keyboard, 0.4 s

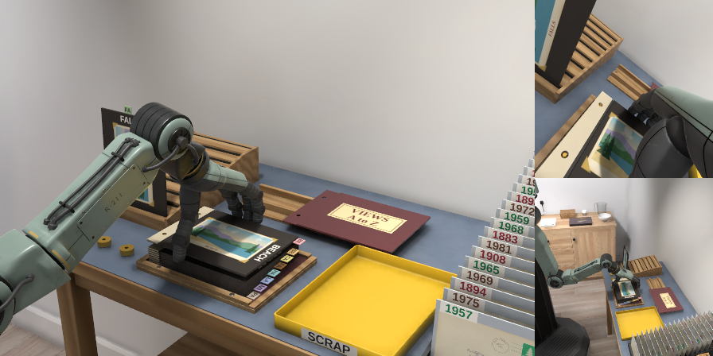R -101 616 1149, 0 100 1, 56 -1 83, 115, tips 21 -26 140, 27 138 142, 5 138 144, -16 138 139. Base. Camera 666, -1 41 91, 100 2 0

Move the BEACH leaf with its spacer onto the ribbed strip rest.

> r9
